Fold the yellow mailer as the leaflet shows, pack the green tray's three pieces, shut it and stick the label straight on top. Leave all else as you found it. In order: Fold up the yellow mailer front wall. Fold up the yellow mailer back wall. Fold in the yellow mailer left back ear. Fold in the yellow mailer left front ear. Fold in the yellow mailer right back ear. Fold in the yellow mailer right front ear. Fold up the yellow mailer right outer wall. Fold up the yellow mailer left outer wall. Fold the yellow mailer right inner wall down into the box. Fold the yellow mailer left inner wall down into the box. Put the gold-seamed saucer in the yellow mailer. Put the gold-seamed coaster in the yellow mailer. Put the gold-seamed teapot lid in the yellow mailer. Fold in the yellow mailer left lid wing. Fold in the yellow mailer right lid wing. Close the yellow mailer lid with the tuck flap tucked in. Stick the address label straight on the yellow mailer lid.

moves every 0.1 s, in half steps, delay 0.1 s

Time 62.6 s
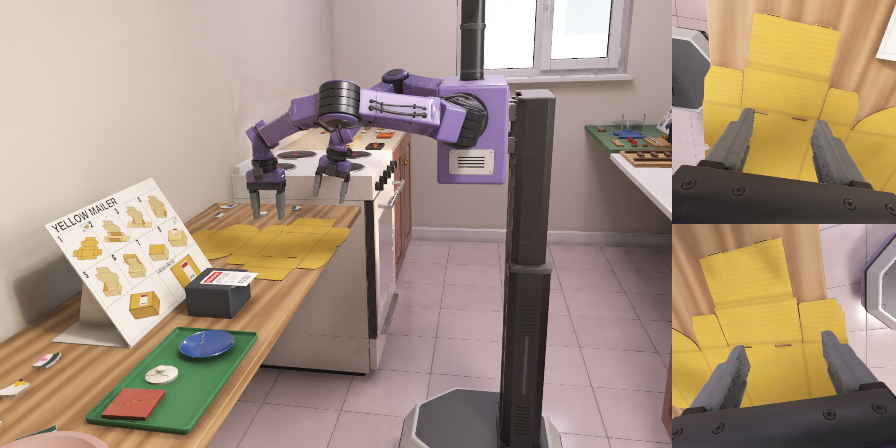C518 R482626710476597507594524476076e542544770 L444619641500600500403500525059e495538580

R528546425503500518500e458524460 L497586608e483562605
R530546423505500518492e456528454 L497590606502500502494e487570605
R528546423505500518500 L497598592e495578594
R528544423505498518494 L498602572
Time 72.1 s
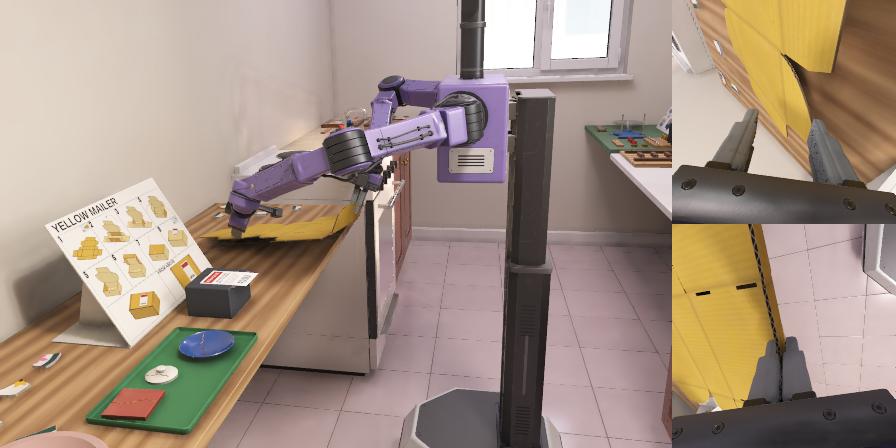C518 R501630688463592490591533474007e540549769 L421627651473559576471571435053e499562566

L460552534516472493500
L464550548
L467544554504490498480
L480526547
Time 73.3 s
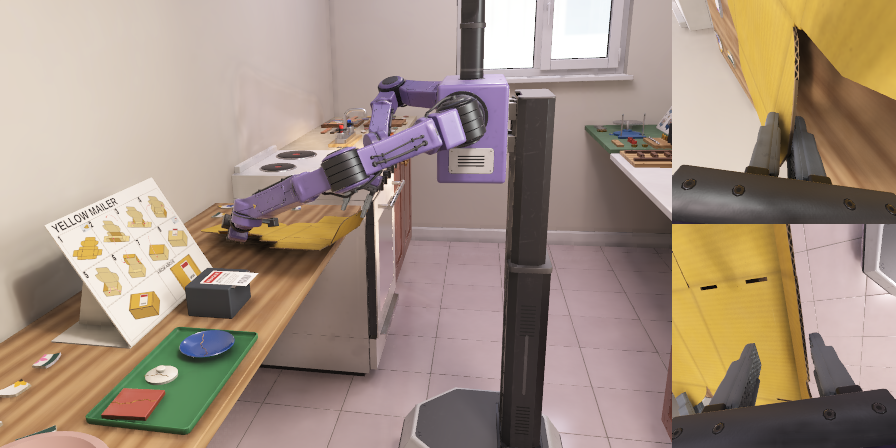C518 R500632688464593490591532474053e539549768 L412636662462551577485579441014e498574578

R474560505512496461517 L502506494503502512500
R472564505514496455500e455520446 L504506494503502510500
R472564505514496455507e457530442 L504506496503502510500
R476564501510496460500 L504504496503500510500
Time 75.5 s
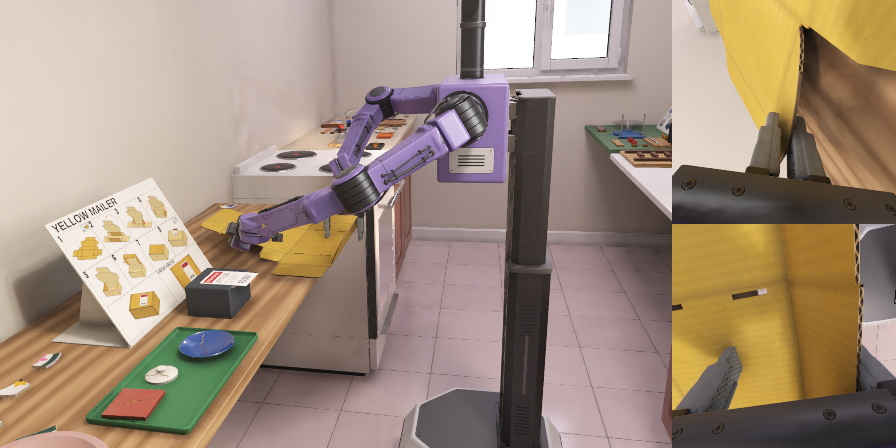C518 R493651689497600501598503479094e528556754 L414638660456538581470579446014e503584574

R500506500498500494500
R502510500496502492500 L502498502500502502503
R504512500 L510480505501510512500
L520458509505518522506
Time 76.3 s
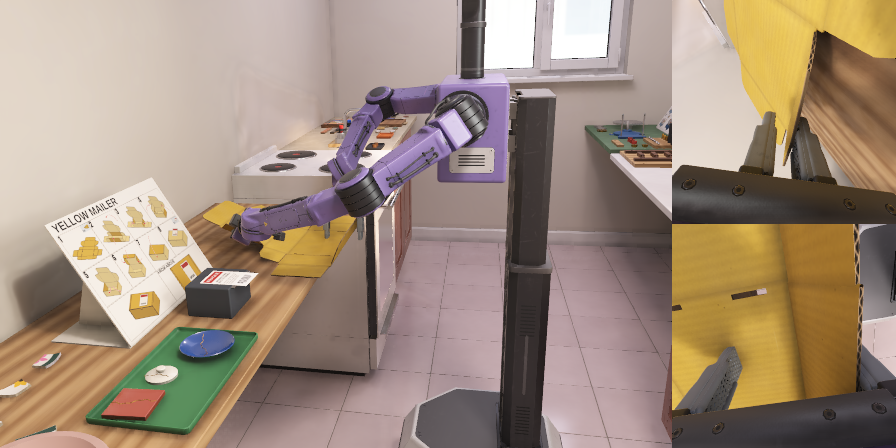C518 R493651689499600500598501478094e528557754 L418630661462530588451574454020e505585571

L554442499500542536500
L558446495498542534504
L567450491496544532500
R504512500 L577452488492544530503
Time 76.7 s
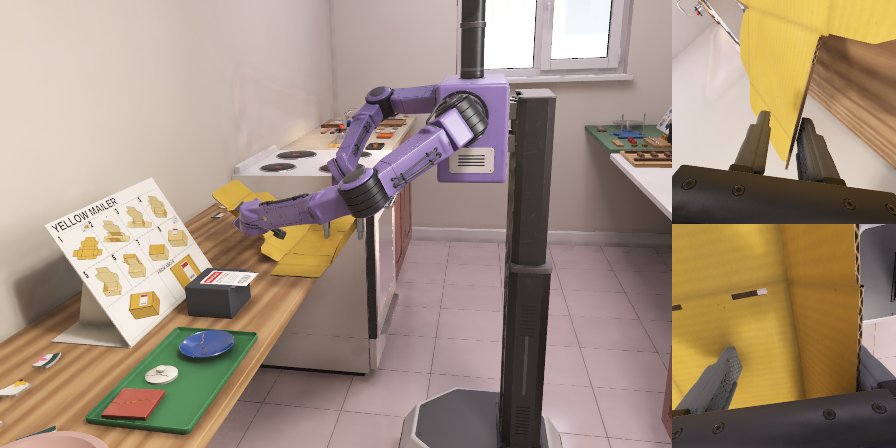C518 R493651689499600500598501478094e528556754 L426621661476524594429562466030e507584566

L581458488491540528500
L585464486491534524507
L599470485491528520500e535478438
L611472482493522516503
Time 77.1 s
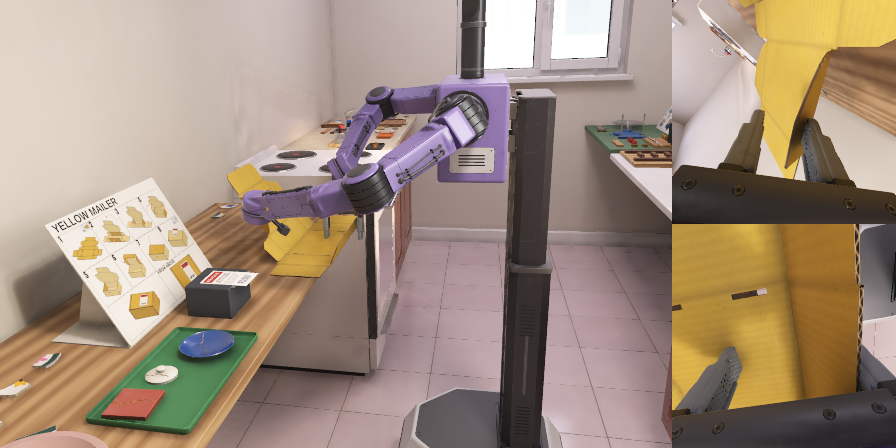C518 R493651689499600500598501478094e528556754 L438614659491526596416550478041e509580559

L613476480495516510500
L599484483498510506503
L548492494
L494500506500504500504
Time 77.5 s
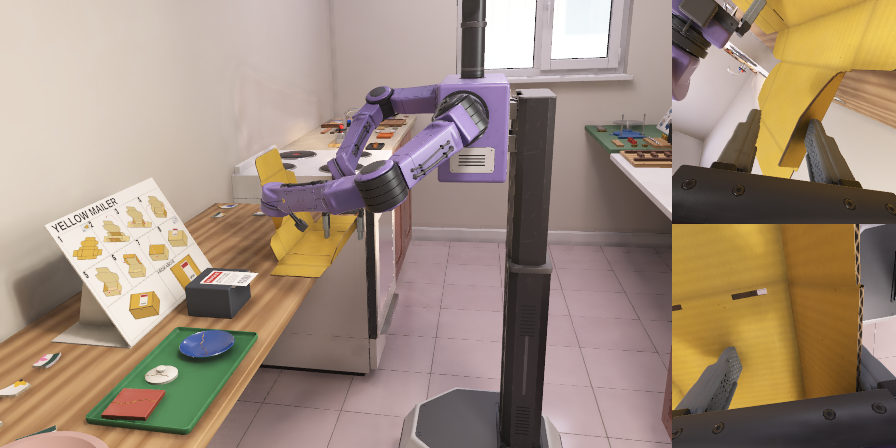C518 R493651689499600500598501478094e528556754 L454610656496528596412544484048e515576549

L439508517
L407516523
L403524525500500498500
L409530523500500498504e454526580
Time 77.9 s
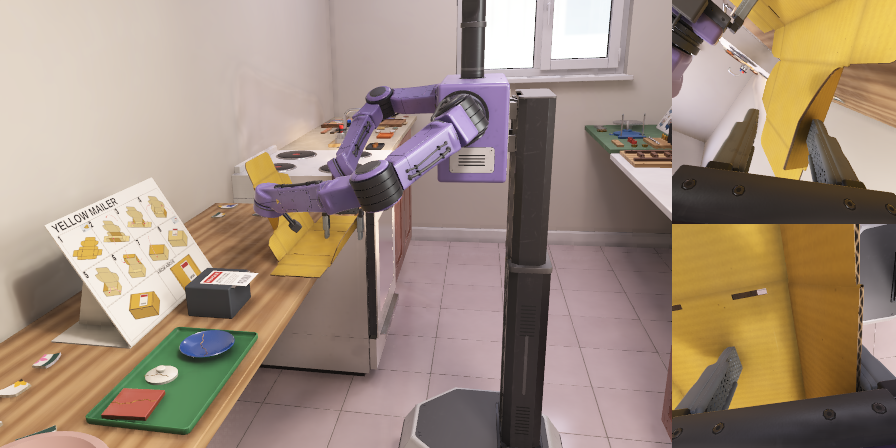C518 R493651689499600500598501478094e528556754 L447612657498528596411544485052e513577552

L411542523e455530590
L405554523e454532610
L409562523
R504508500 L421560522
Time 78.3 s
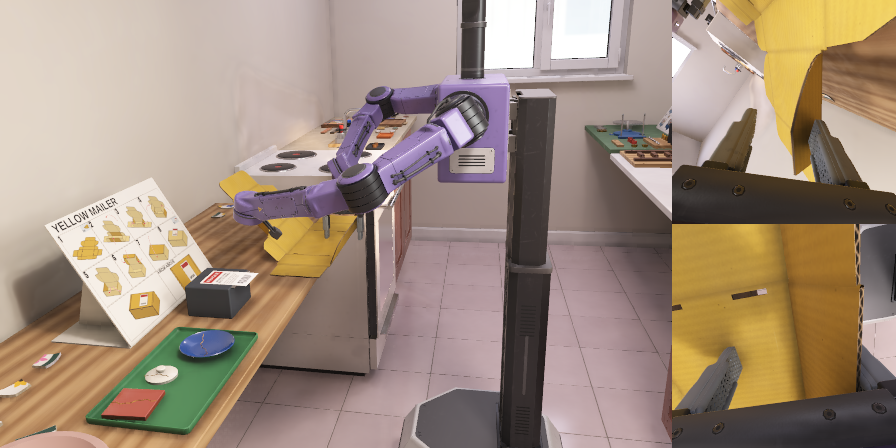C518 R493651689499600500598501478094e528557754 L434618660498528596412544485056e506581565

R506492504 L445546515
R507474514
R516470547e526482541
R520470583e547480568
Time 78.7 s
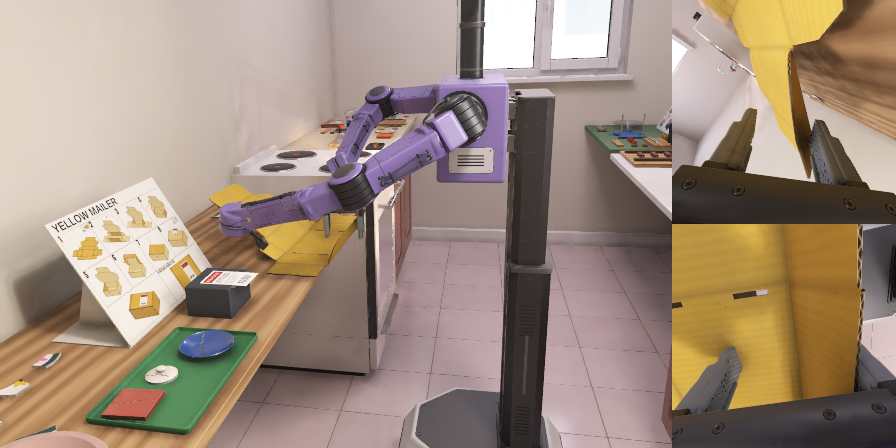C518 R493650690500600500598500478094e528556755 L426625663498528596412545485056e501583580

R530482614500500498500e569484592
R533490632e581486596
R533494640e593492595 L500500502
R533496642e600494589
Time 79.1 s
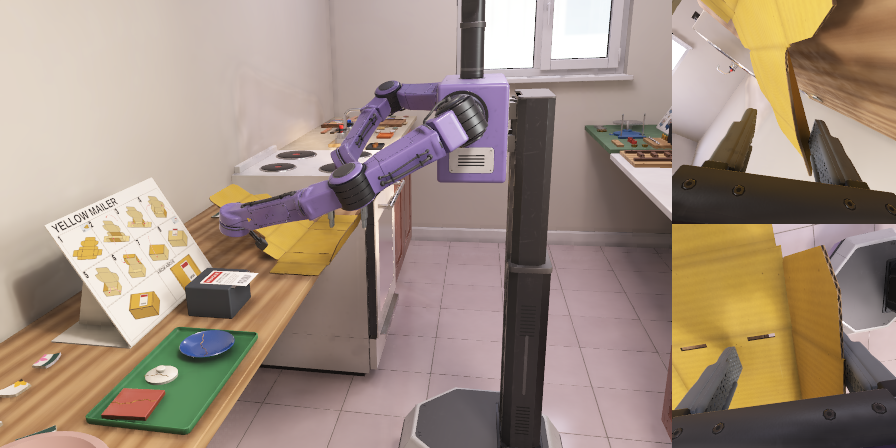C518 R497646706501600499598499478094e537553766 L425625663498528596412544485056e501583581

R527496642e600496579
R515498637e591496563
R478502619e554500535
R441510595e516508509
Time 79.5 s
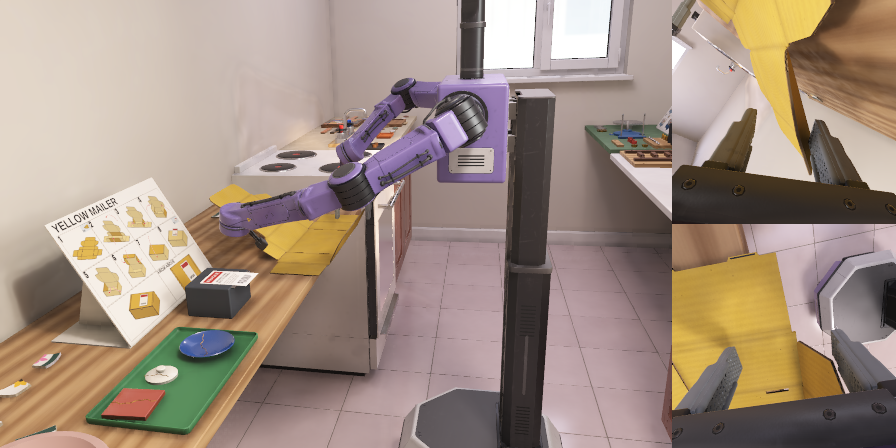C518 R501646726501600499598499478094e552552779 L425625663498528596412544485056e501583581

R427520564e483512489
R436530539
R461530520
R482526509
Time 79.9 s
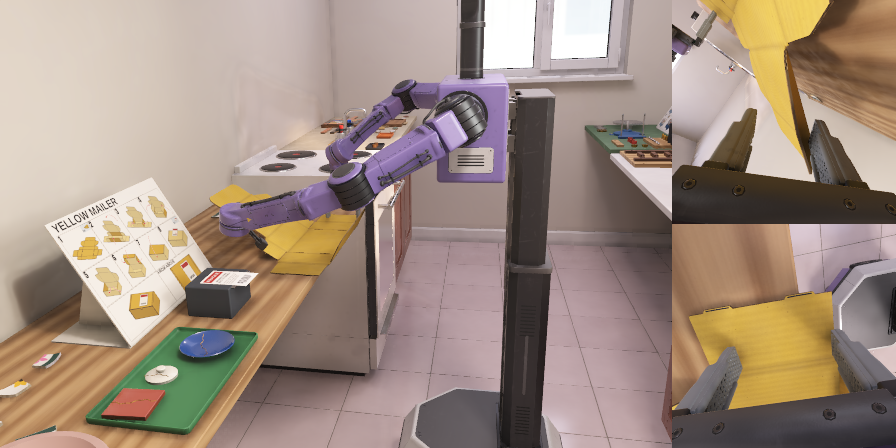C518 R492649737502600500598498479094e552554779 L425625663498528596412544485056e501583581

R494520504
R498518502 L504496500
L518486497
L536472494500500500506
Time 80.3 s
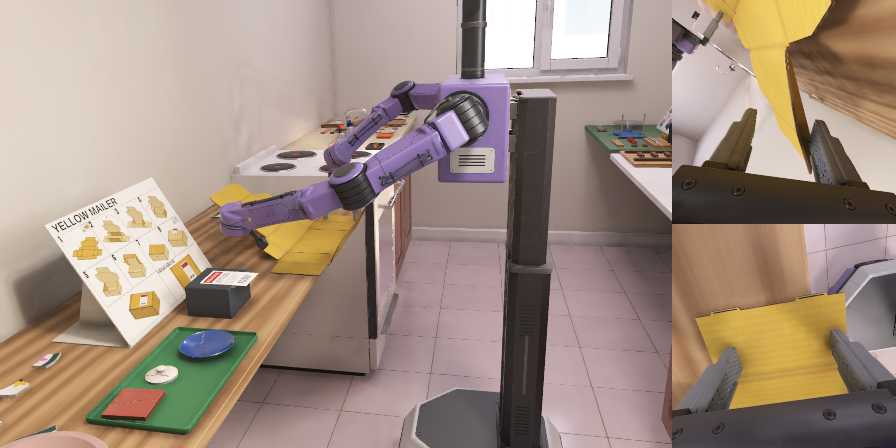C518 R490651737500600500598500479094e551555778 L426624663498528596412544485056e501583581

L565452487498504504500
L587440482493508510507
L599444479487514519500
L599458477483520527505e539462406
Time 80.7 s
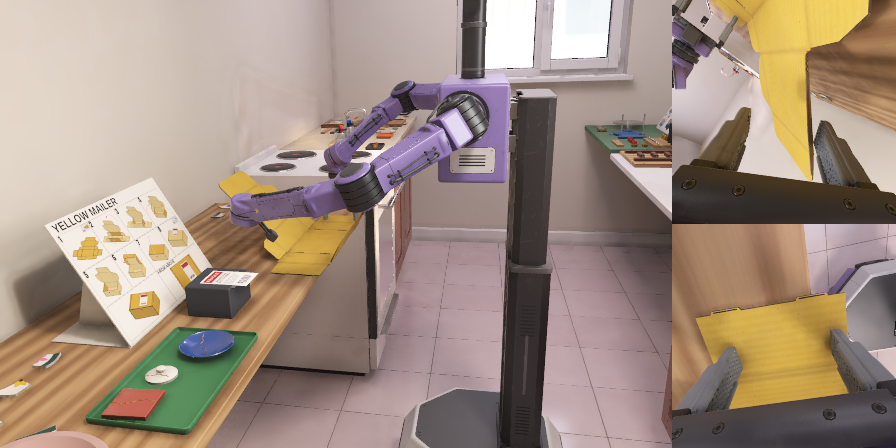C518 R490651737500600500598500479094e551555778 L435617660498530595410541485068e504581568

L589474479480526531500e534466428
L579488480478528533505e527470445
L571496480474530533500e520468457
L567502479472530531506
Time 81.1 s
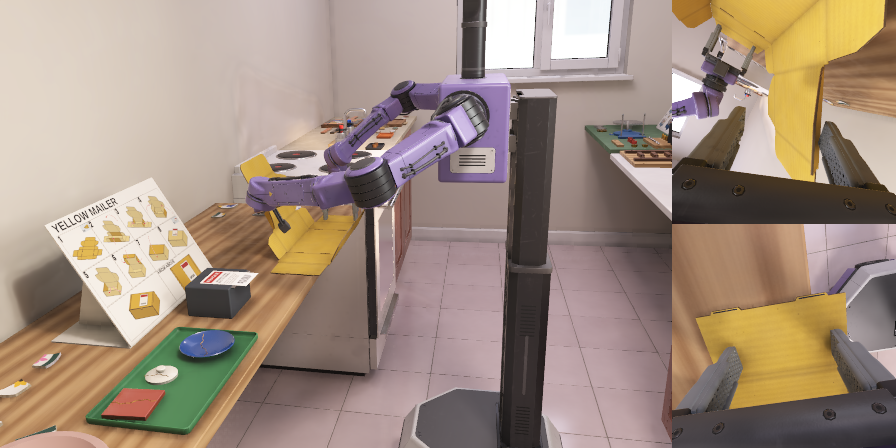C518 R490651737500600500598500479094e551555778 L449613657503539592403525493078e510575555

L565508477469532528500
L565512475467530526505
L563518475463530524500
L563520473461530522504
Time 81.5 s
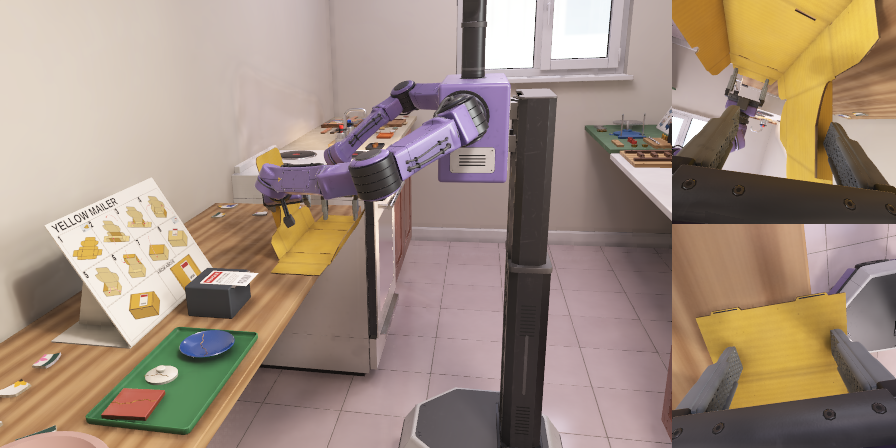C518 R490651737500600500598500479094e551555778 L459613653509554584401510505089e512570550

L567526473461528518500
L572530472461526516500
L571536478469520512500e517486479
L567538483478512509500e519496481
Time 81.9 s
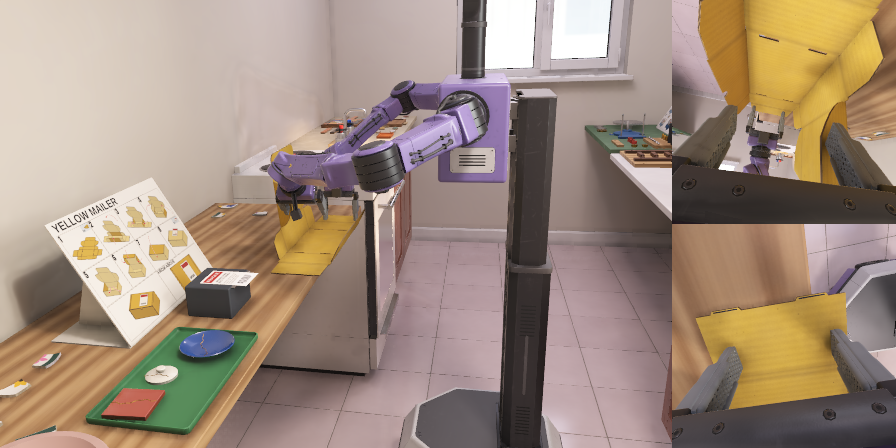C518 R490651737500600500598500479094e551555778 L471617648514572568402501519093e514564546

L563542487484506505500
L563546489488502501500
L565554489490502501500
L565560489
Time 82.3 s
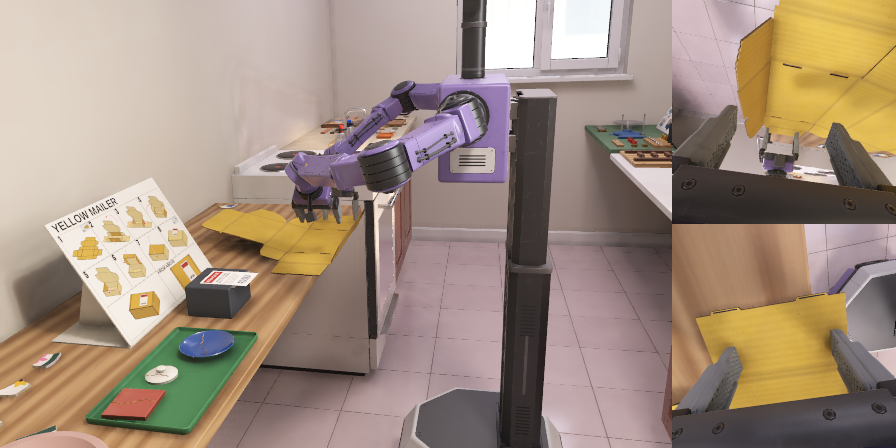C518 R490651737500600500598500479094e551555778 L480623646513577562402500521093e517564543

L563564489494500500500
L551560491
L520528497
L484492505
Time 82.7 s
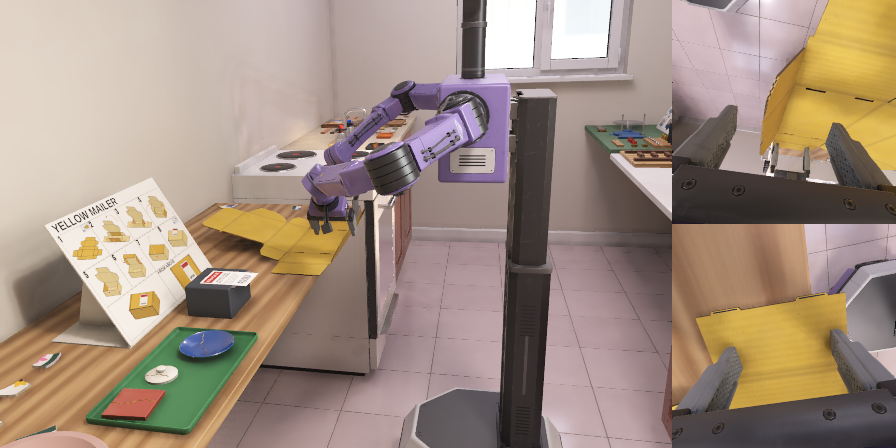C518 R490651737500600500598500479094e551555778 L489632644513579560402500521093e520565541

L443456513
L417438518502502500500e469494524
L409440519504502498500e464498530
L411452519506500498500e466500530
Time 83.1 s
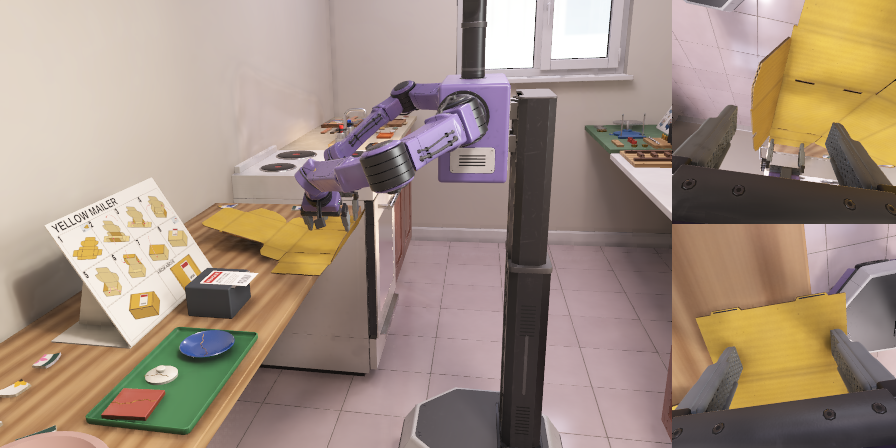C518 R490651737500600500598500479094e551555778 L483626646513579560402500522093e518564542

L405464519506500498500e462506538
L397474519506500498500
L397486517506500498500
L409494515506500498500
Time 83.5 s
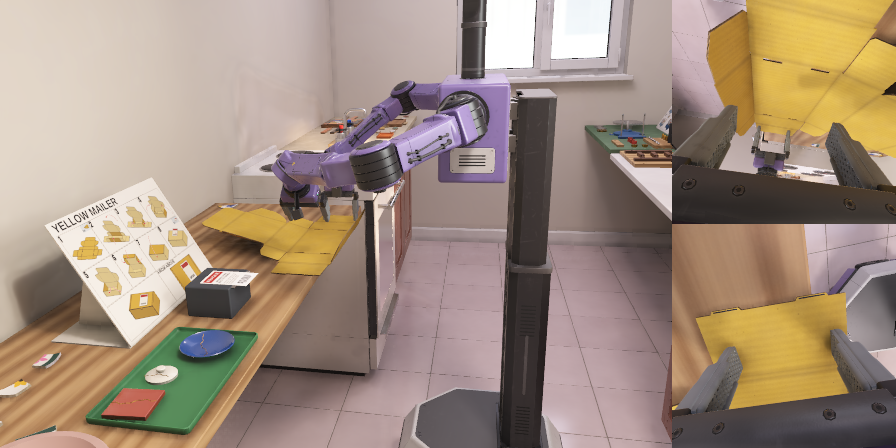C518 R490651737500600500598500479094e551555778 L469620648514577563402500522093e512565548

L435500511
L462502508
hold
hold
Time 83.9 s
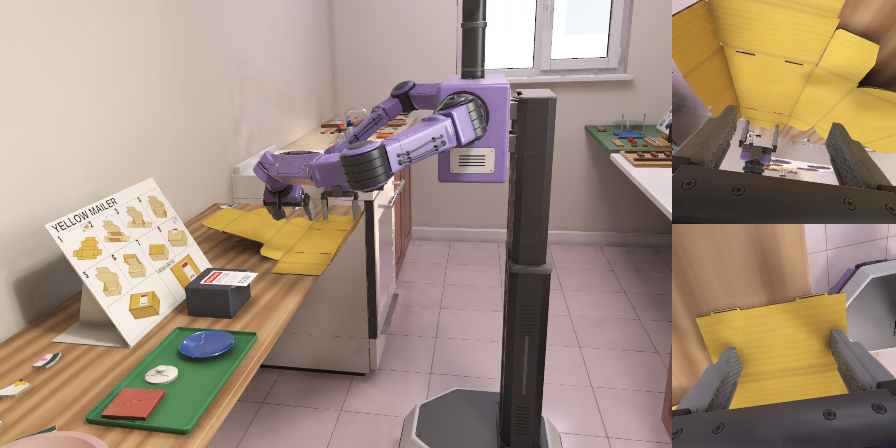C518 R490651737500600500598500479094e551555778 L460620650515575564402500522093e508566554

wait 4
L494504502
L492506504
hold
hold
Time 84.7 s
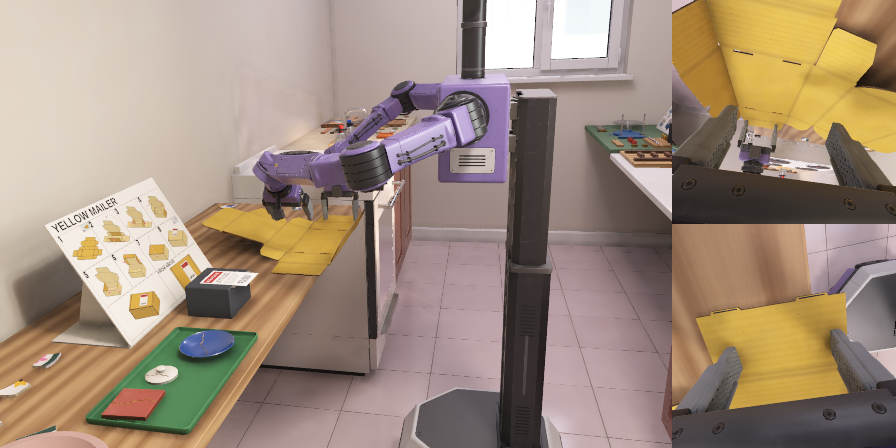C518 R490651737500600500598500479094e551555778 L459620650514575564402500522093e507566554

hold
hold
L458512506502500500500
L423524510
L401534511e462526570
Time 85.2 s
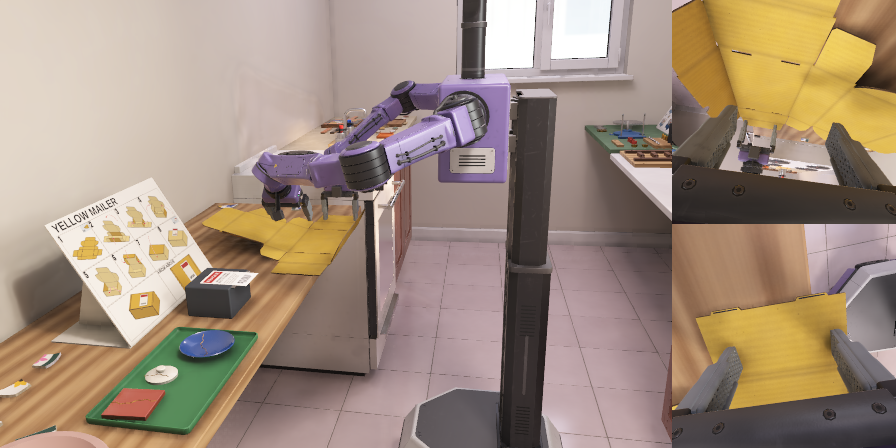C518 R490651737500600500598500479094e551555778 L458621650514575564402500522093e507566555

L405538511
L433530509
hold
L482510503
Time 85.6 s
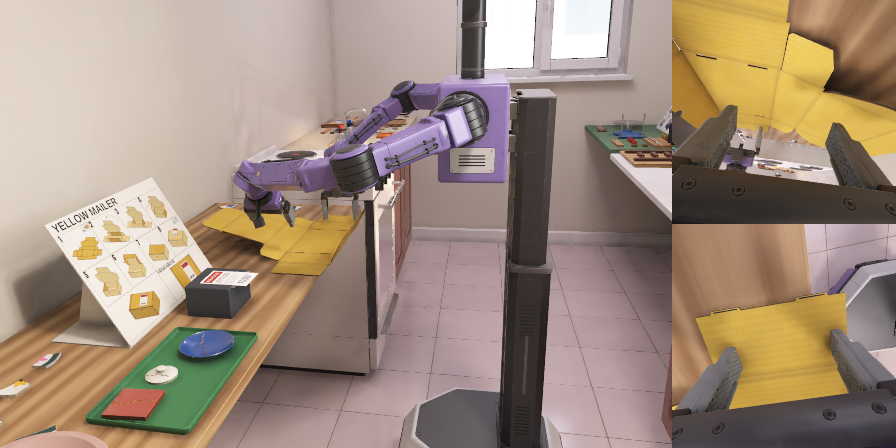C518 R490651737500600500598500479094e551555778 L445625651515574565403500522093e502570565

hold
hold
hold
L488504505506486492496
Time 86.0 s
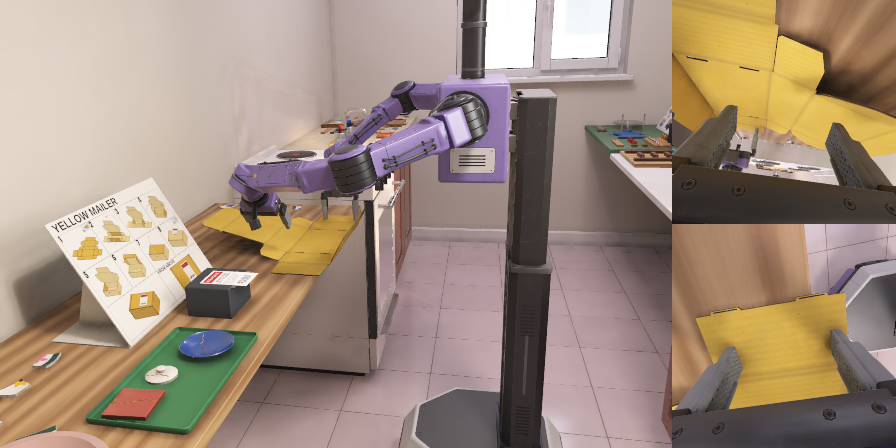C518 R490651737500600500598500479094e551555778 L443626652514574565402500522093e501570567

L480506507511474485492
L474508509515462477500
L469508510517458475495
L469508512519456473500
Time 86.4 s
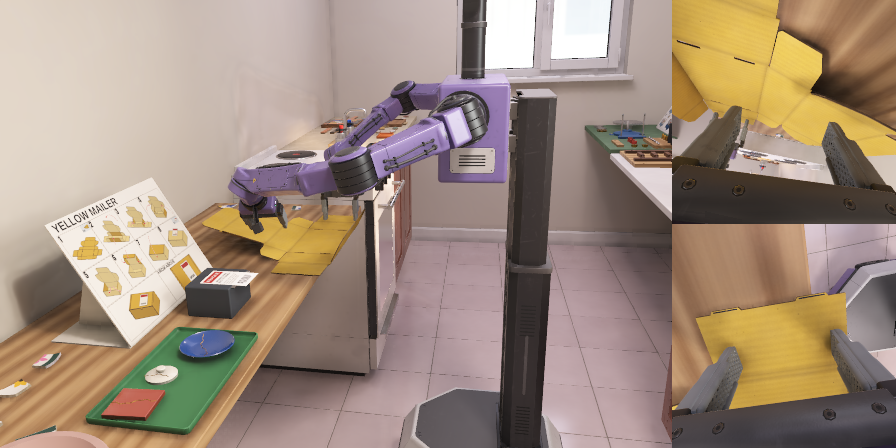C518 R490651737500600500598500479094e551555778 L441627652511570570401506510080e501571566

L469510510519456473495
L469510510519456473500
L467510510519456473496
L467510510519456475500e512524495
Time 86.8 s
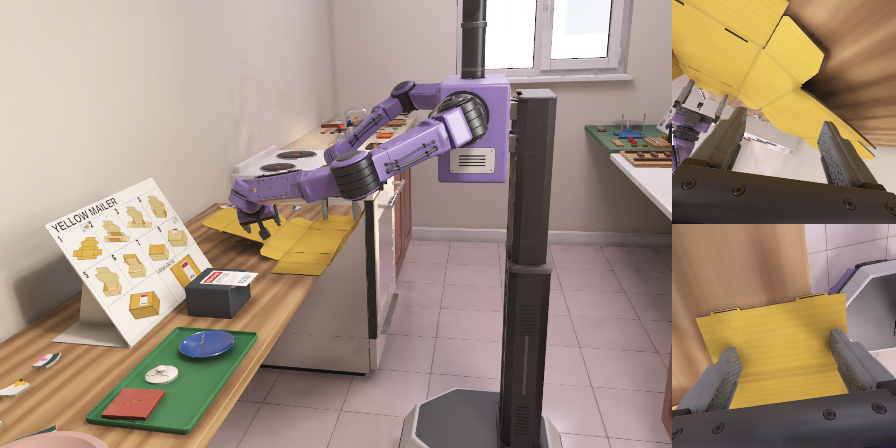C518 R490651737500600500598500479094e551555778 L437627654503562579403520489071e502574566

L468510508519454475495
L468510508519454475500
L468510508519454473496
L468510508519456473500
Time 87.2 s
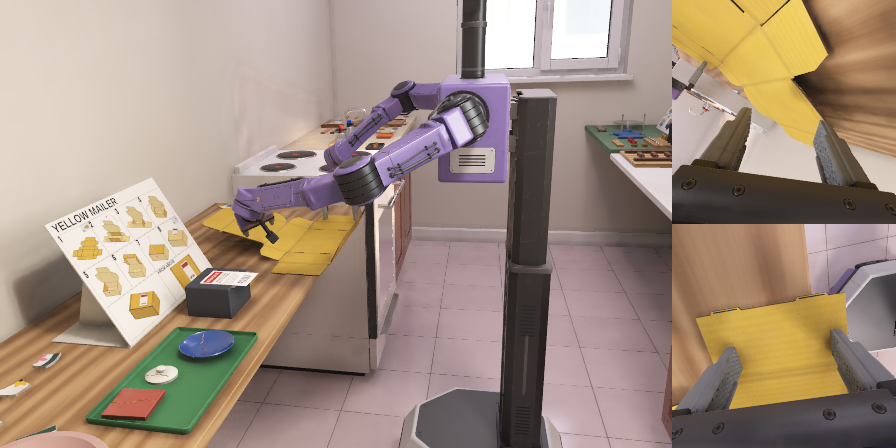C518 R490651737500600500598500479094e551555778 L433629655492554584411534470062e504577565

L466508508519456473495
L468510506517456473500
L468512506517456473496
L468512506517456473500
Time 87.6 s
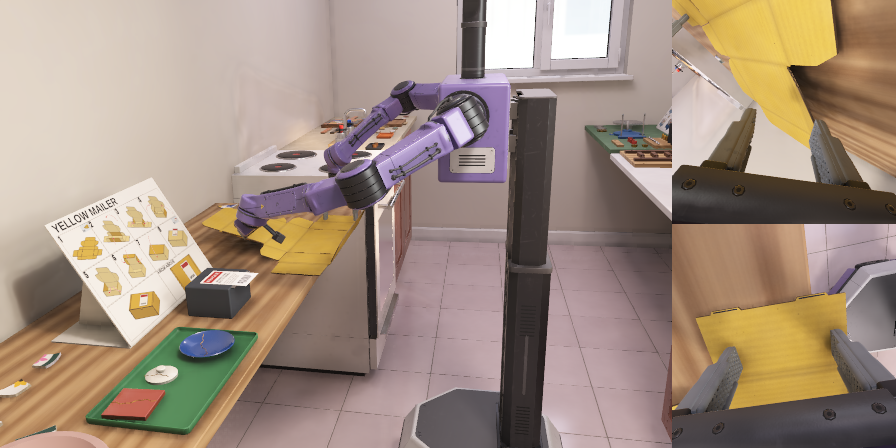C518 R490651737500600500598500479094e551555778 L428629656480548586426550455053e505578564

L466512506519456475495
L466512506519456475500
L466514508519456475493
L463518514519456473500
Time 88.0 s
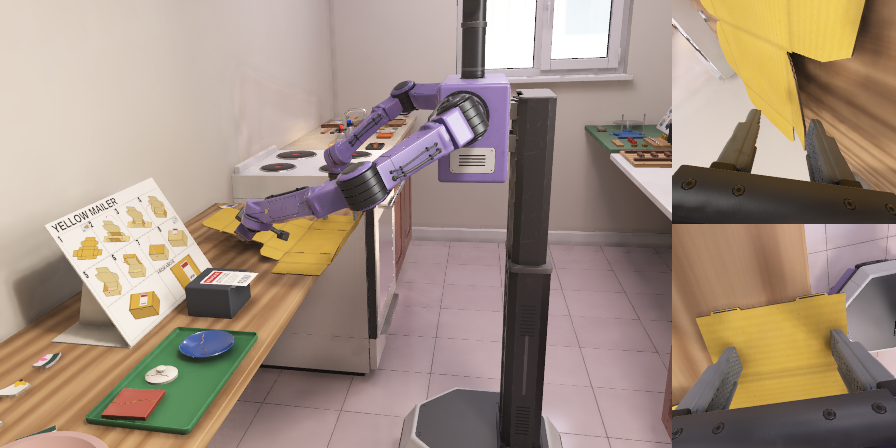C518 R490651737500600500598500479094e551555778 L424631657467543584445563446041e506579564

L459526522519460475495
L454534538519472481500
L453544554517484487500
L455544566510494495500
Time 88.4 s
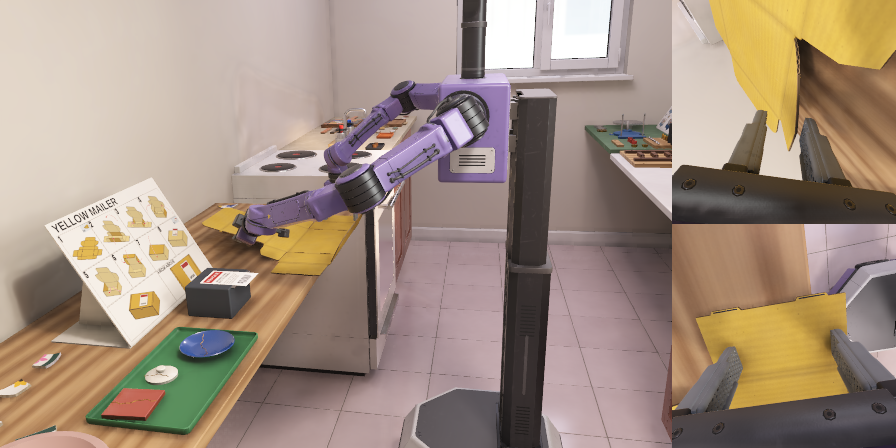C518 R490651737500600500598500479094e551555778 L418634660456539581464574444037e505582568

L462536568506502500500
L487500557505512510500
L514466543505524520497
L535438526507532528500e511512481
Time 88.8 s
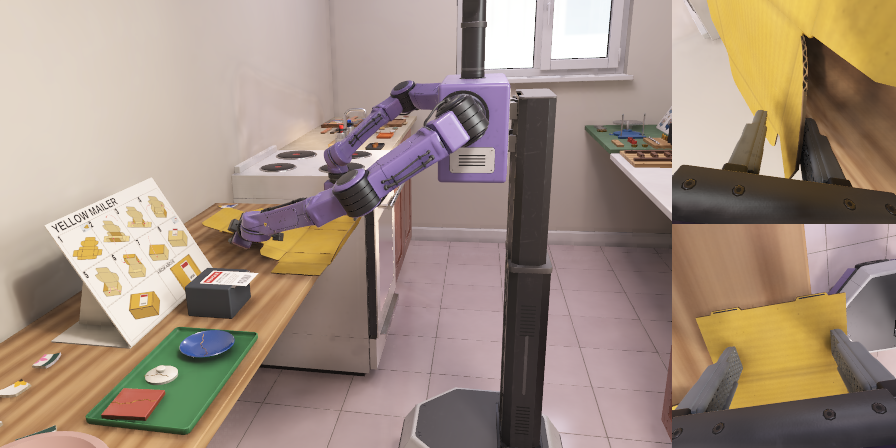C518 R490651737500600500598500479094e551555778 L414638670457536583463577448037e503588582

L547426516506538532500
L552428507504540534500
L556434503502542534506
L556442499500542534500
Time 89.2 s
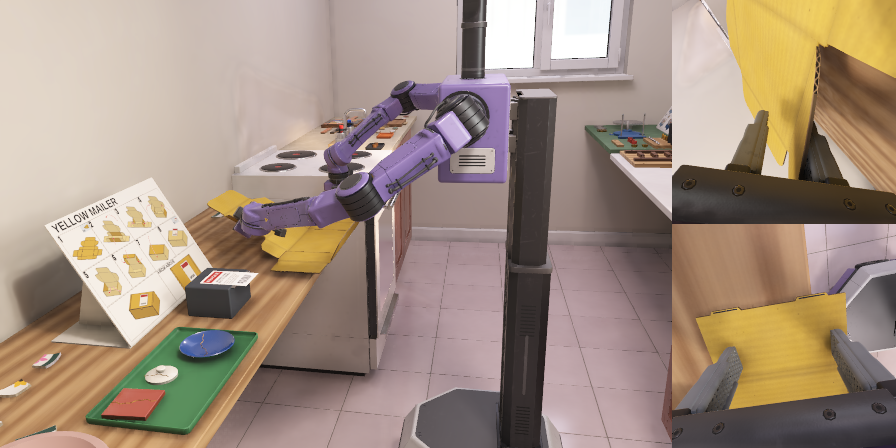C518 R490651737500600500598500479094e551555778 L421627672468527591442570458034e505589578

L558448495496542534506
L560456493494542534500
L565460491490540536506
L567466489488538535500
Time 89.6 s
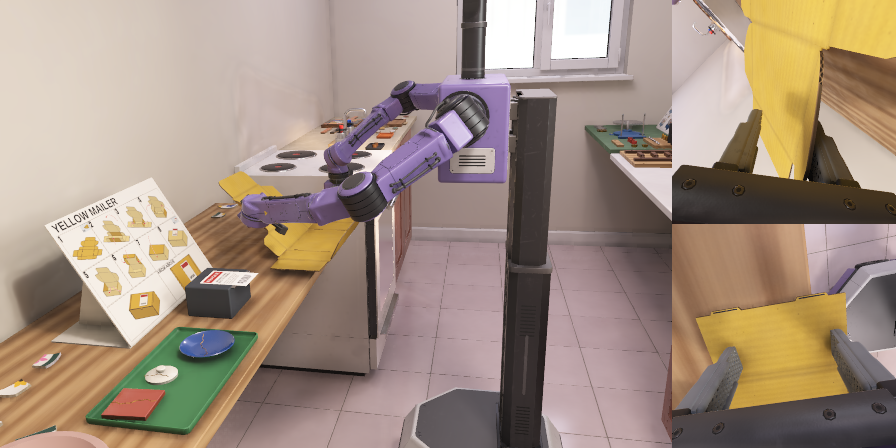C518 R490651737500600500598500479094e551555778 L430619671483524596423557472052e506587572

L567470489486536535508
L567478487482536535500e510480460
L569482485480534535508
L571488484478534537500
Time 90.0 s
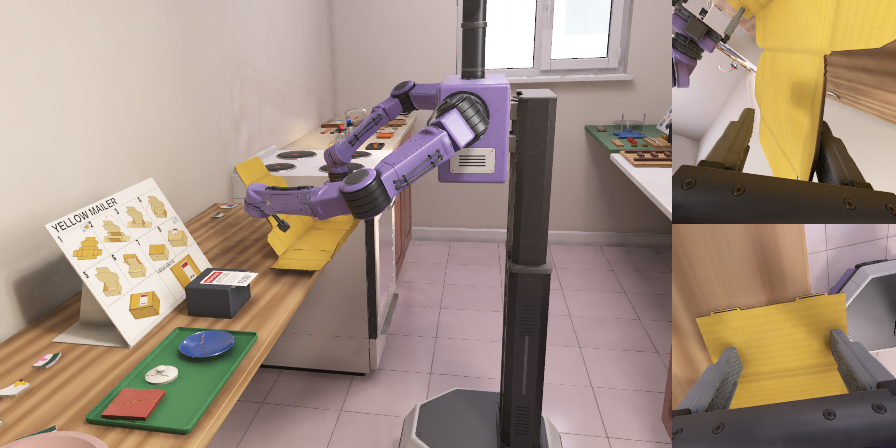C518 R490651737500600500598500479094e551555778 L441614668496529595410540484069e507584566

L573492484478532537508
L573496484478532537500
L567500483478528535500
L549500488485522527500
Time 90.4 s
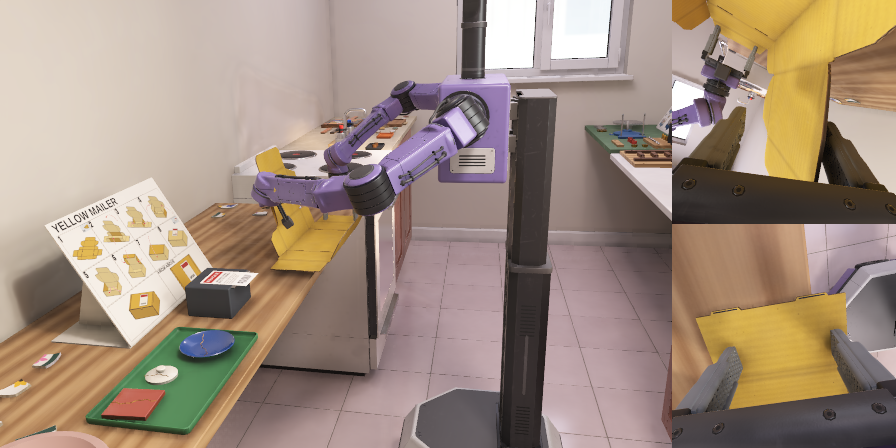C518 R490651737500600500598500479094e551555778 L452612665504540592402520495077e509580559

hold
hold
hold
hold
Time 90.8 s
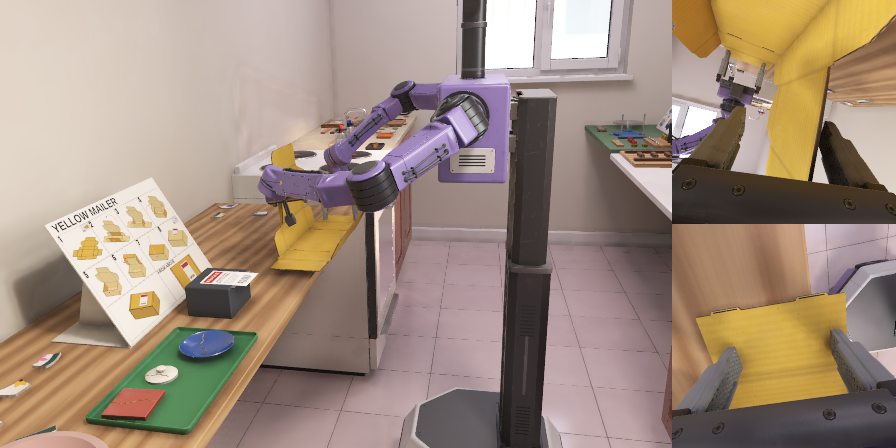C518 R490651737500600500598500479094e551555778 L457612663506545589400510502077e511577555

L498504504
L500504502496502500505
L514510495486508503500
L531514486474516509511e498480492
L547520476463522512500
